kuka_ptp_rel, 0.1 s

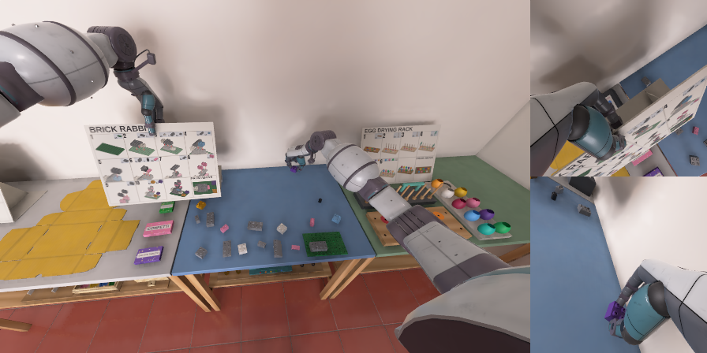R joints 52 41 -23 77 56 -62 -32, 822 -417 74, 10 -14 -99, 81 58 0, 12, tips 21 36 153, 23 81 154, 9 55 79. L joints 113 23 -88 54 91 -95 17, 849 162 384, -58 14 -80, -78 19 59, 0, tips 21 -49 152, 30 -67 153, 5 -65 154. Torso joints 515. Base. Camera 169 -27 712, 69 -23 -69, -32 -95 0

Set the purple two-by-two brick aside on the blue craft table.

R: PTP_REL {A1 -0.62, A2 0.89, A3 0.75, A4 -0.99, A5 0.79, A6 0.62, A7 -0.98}
R: GRIP(0.0)
L: GRIP(0.4)
